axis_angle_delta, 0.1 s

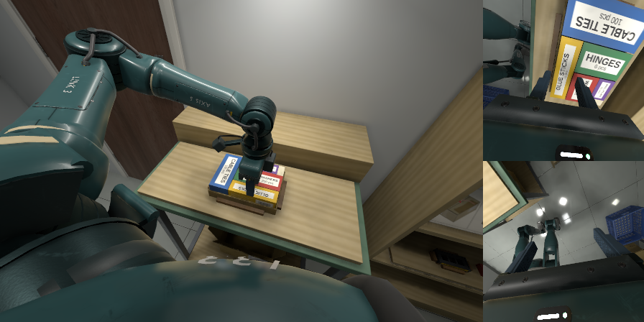R 292 -297 271, 0 0 -100, 0 -100 0, 110. L 373 191 105, 0 0 -100, 96 26 0, 48. Base. Head 34 46. Camera 97 45 511, 58 39 -71, 56 -83 0

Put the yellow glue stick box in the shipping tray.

right position: 0.0 0.0 0.0
left position: -0.1 1.6 3.8; rotation: -0.45 0.32 0.84 0.1
base: 0.0 0.0 0.0
head: -0.2 0.0
